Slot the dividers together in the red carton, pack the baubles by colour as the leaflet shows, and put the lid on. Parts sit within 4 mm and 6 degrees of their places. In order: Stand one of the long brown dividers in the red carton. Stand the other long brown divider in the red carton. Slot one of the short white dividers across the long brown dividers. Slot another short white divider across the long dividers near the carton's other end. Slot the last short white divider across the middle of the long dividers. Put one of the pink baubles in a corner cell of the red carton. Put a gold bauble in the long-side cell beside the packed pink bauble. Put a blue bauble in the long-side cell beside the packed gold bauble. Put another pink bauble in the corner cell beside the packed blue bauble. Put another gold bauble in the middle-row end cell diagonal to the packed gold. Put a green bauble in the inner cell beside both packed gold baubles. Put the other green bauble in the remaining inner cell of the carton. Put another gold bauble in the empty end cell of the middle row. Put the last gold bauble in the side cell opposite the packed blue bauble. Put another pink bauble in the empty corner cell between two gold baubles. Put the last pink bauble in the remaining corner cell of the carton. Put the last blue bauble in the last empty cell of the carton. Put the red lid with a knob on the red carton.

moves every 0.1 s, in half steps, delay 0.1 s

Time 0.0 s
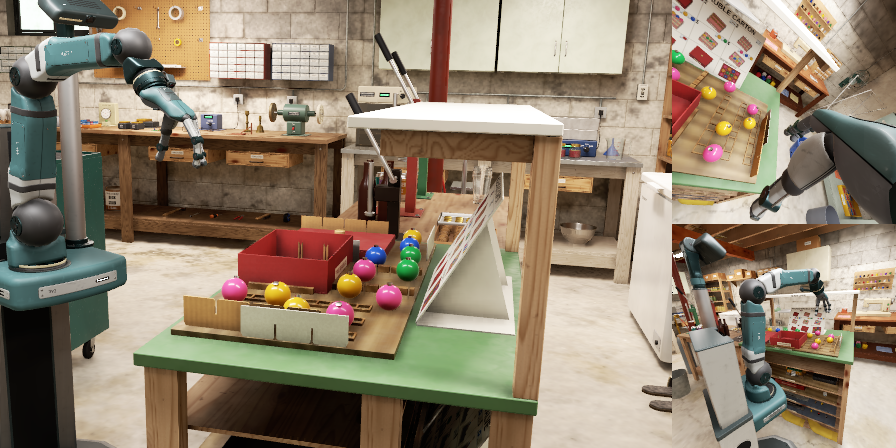C511 R425535581501600501580500440096t515488623i521606624m504606625e330499647

hold
R500496500
R500488500e500490500
R500478500e500476500
R500470500e500466500
R500460500e500462500
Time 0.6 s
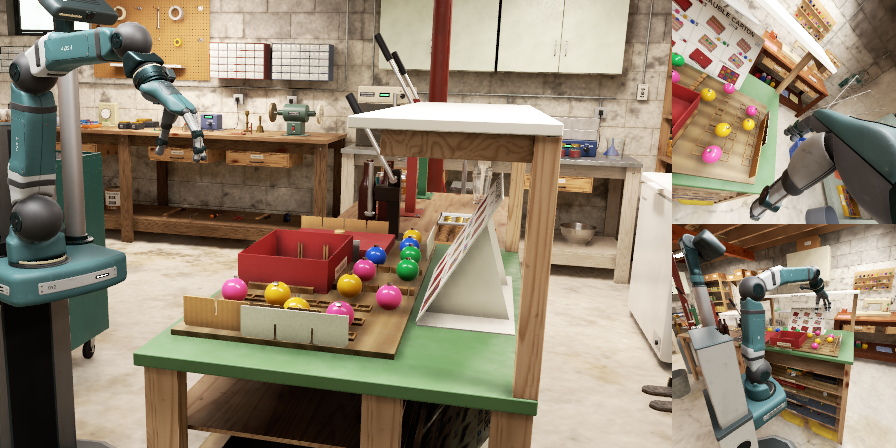C511 R426530581501600501580500440096t515488623i521606624m504606625e330494647

R500450500e502460499
R500450500e502460499
R500456500e500460500
R500460500e500460500
R500462500e498460501
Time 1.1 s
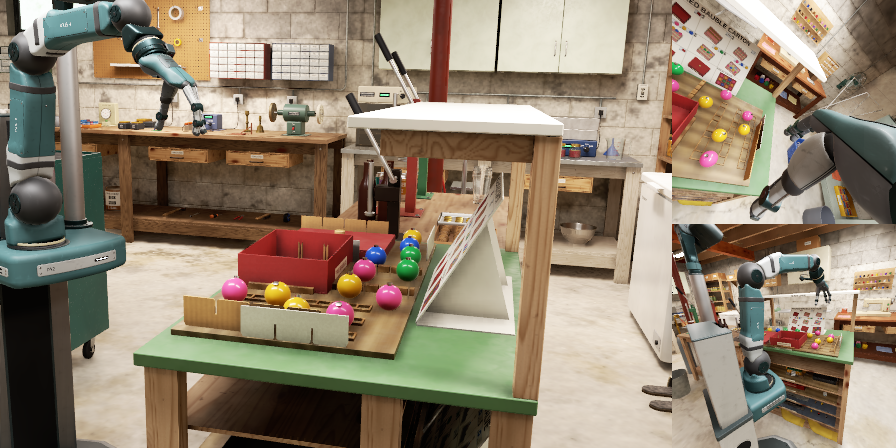C511 R426518581501600501580500440096t515488623i521606624m504606625e330483647

R500462500e500460500
R500460500e500460500
R500460500e500460500
R499460498e500460500
R499462498e500460500
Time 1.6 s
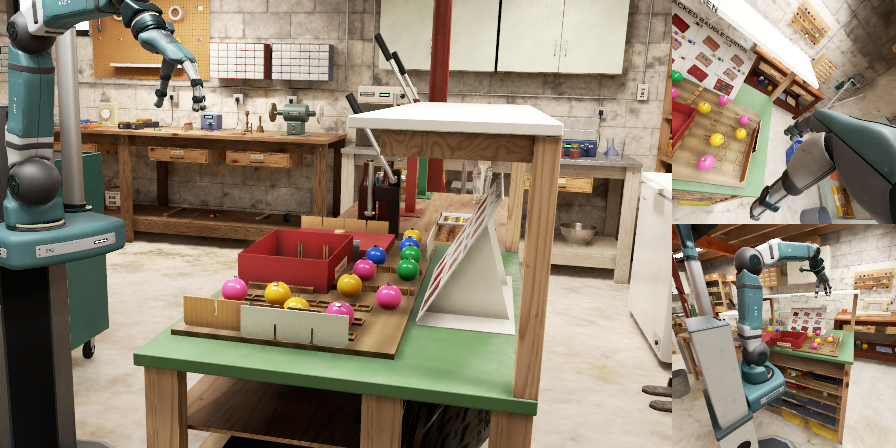C511 R425507581501600501580500440096t515488623i521606624m504606625e330472647

R500460500e500460500
R500460500e500460500
R500460500e500460500
R500462500e500460500
R500460500e500460500
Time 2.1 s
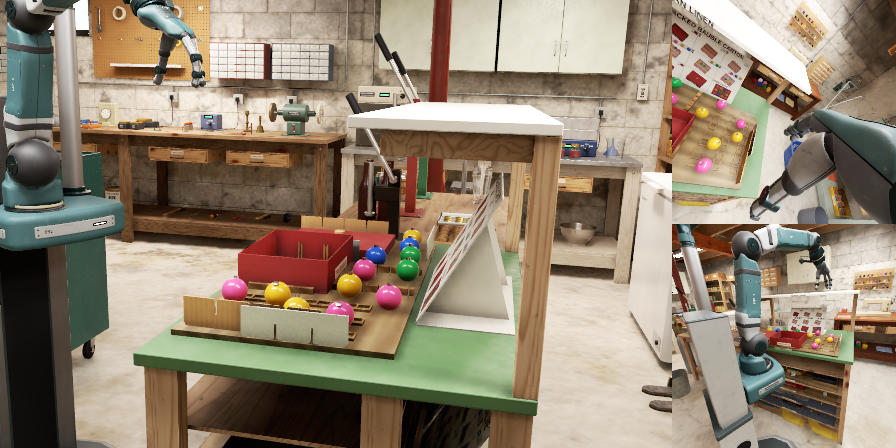C511 R426496581501600501580500440096t515488623i521606624m504606625e330461647

R500460500e500460500
R500462500e498460501
R500462500e498460501
R500464500e498460501
R500472500e498460501
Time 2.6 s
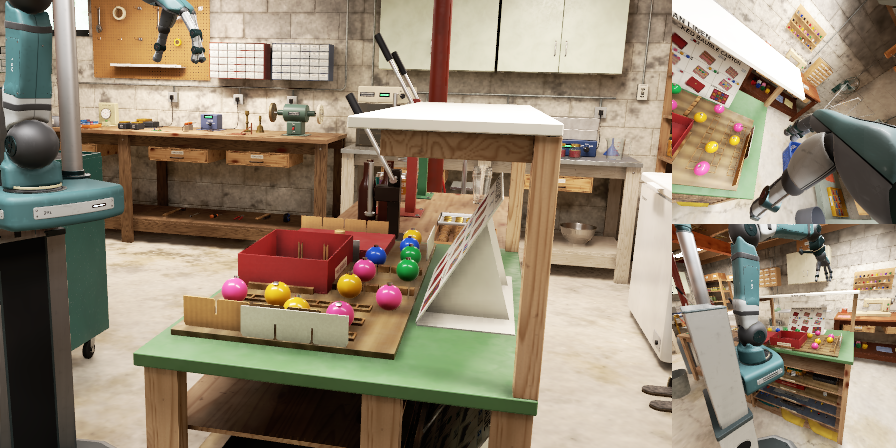C511 R426485581501600501580500440096t515488623i521606624m504606625e330450647

R500484500e498474501
hold
hold
hold
hold
R505510516498494501500t500502501i500498501m500498500
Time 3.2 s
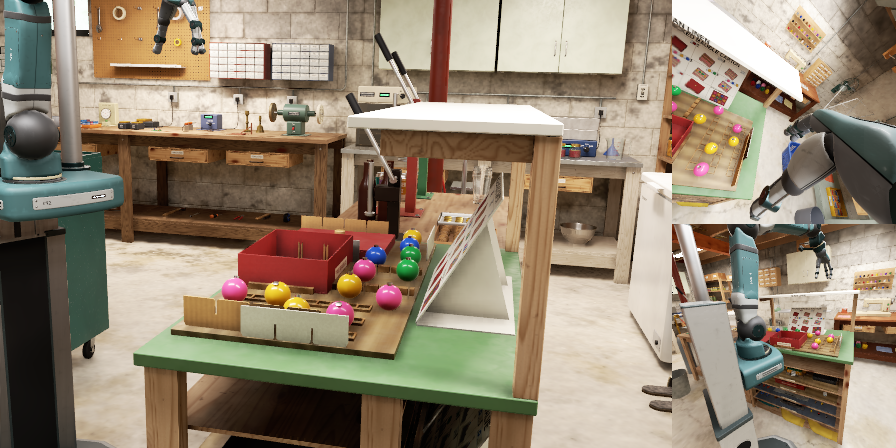C511 R426483581501600501580500440096t515488623i521606624m504606625e330447647

R514522536496486500500t500512501i500488501m500488500
R525536557493478500500t500511501
R533548576491472501500t500513500i500488500m500488500
R537554585491468501500t500511500i500489500m500488500
R537556590491466501500t500513500i500488500m500488500
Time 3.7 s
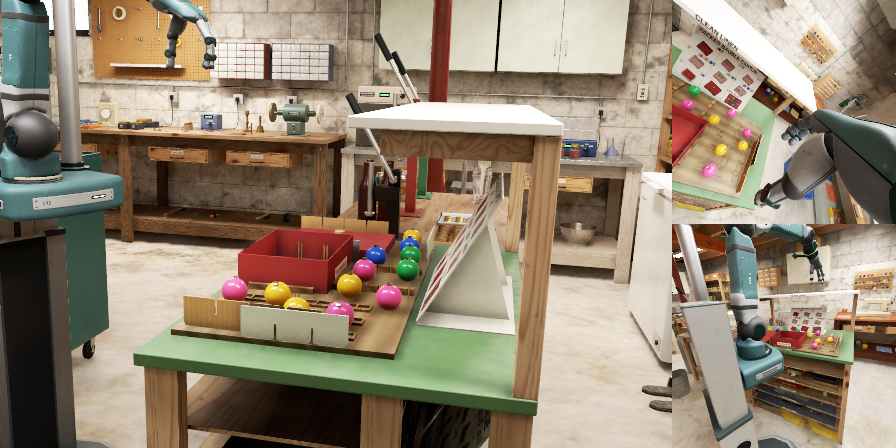C511 R431493594500600495590497456076t515502624i521592625m504593625e326447650

R539556593490466499500t500514500i500488500m500488500
R539556593492466498500t500512500i500489500m500488500
R539556593492466498500t500510500i500488500m500488500
R540556595491466496500t500509500i500489500m500488500
R538558596491466496500t500508500i500494500m500495500
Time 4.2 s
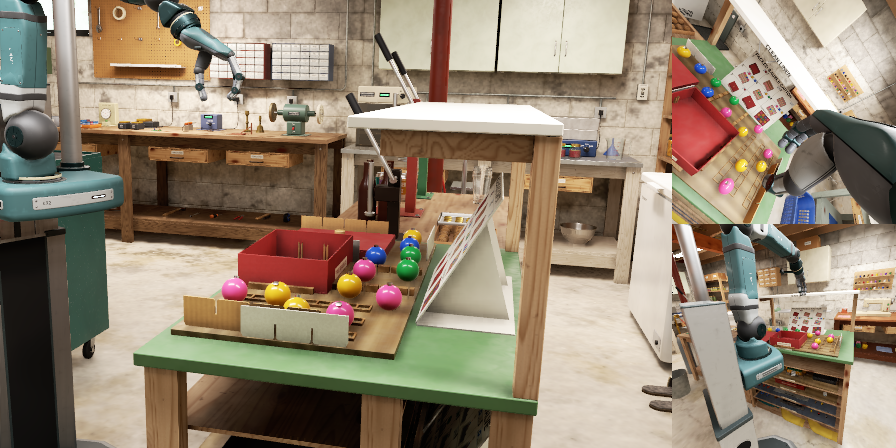C511 R441508617504599486599494487039t515519624i521573626m504574625e326447650

R537558594491466496500t500503500i500496500m500495500
R537556594491466496500t500503500
R537556594491468496500t500502499i500496499
R535558595491468496500t501509498i500493498m500496499
R535558595491468493500t500501500i500501500m500499500
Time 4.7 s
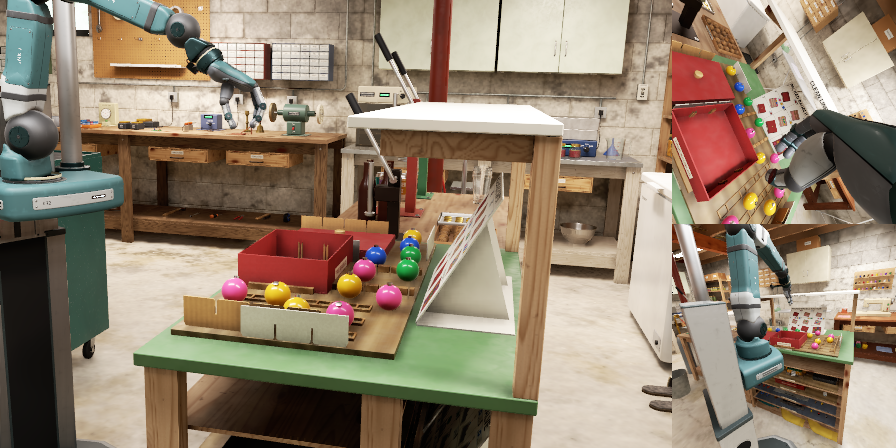C511 R452525643514597478597491522024t515527624i521565625m504567625e334447650

R537558594491470493500i500503501m500501500
R537558594492470495500i500504501m500502500
R535558595491470493500m500501500
R534558593491472493500
R533558592491472493500
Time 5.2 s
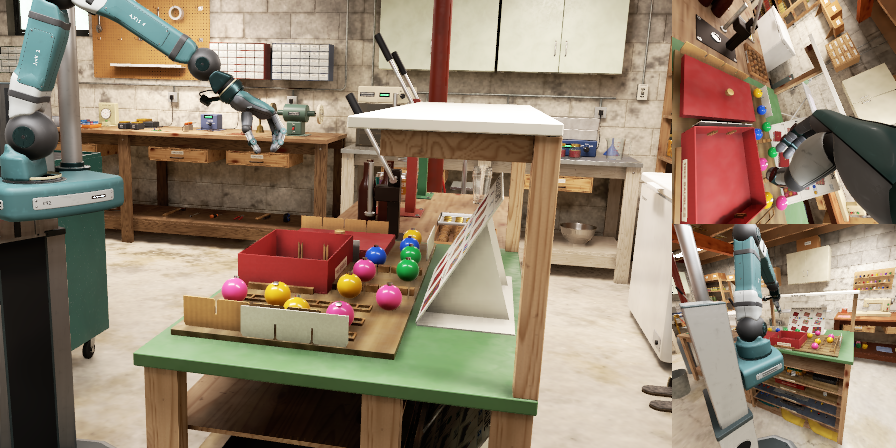C511 R461539665524594475588490546026t515526624i521567625m504567625e349450654

R536558592491474493500
R536558592492474491500
R533558592492474491500
R533558592492476491500
R533558592492476491500
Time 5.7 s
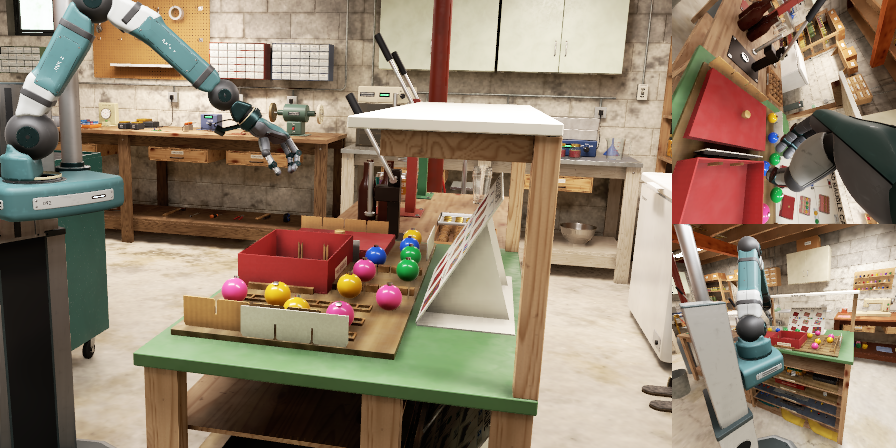C511 R471555689536590474573490567026t515526624i521567625m504567625e366458662

R533560592492476491500
R535558591492478491500
R535558591492478491500
R532558590492478491500
R532560590492480491500
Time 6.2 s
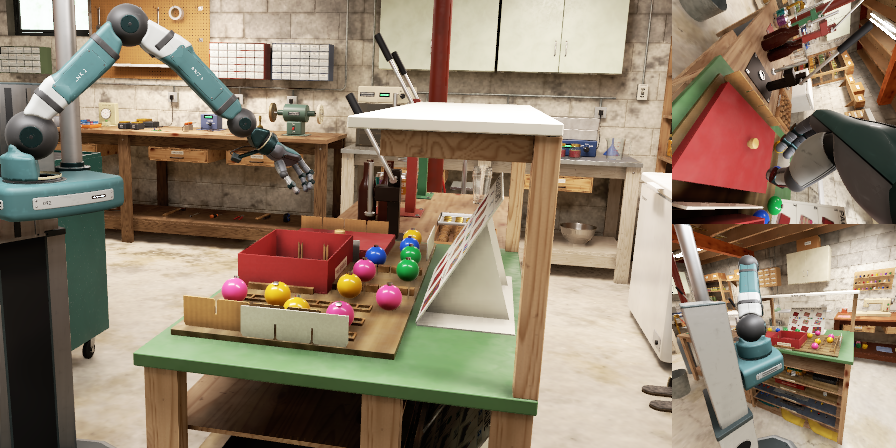C511 R481571712548584476557491582026t515526624i521567625m504567625e381472675

R534558589494480490500
R533558587494480490500
R531554584494482490500
R525542566495486491500
R516530546496490493500
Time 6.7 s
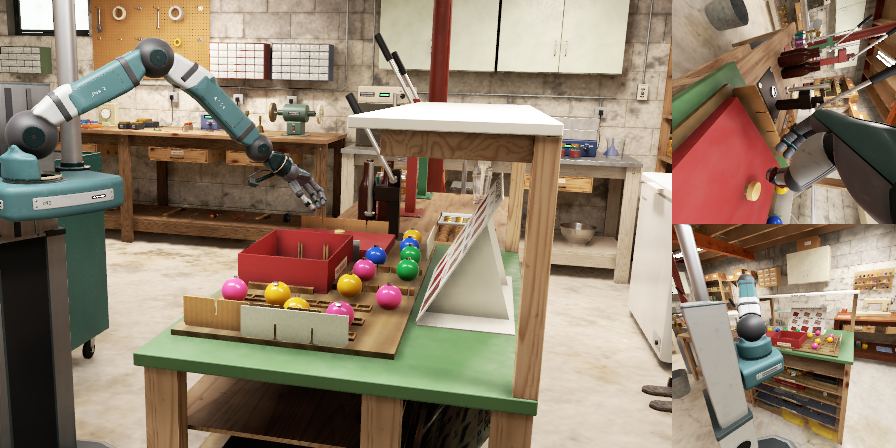C511 R490586735559578479541493591026t515526624i521567625m504567625e390490686

R507516524
R502504511
hold
hold
B501500501
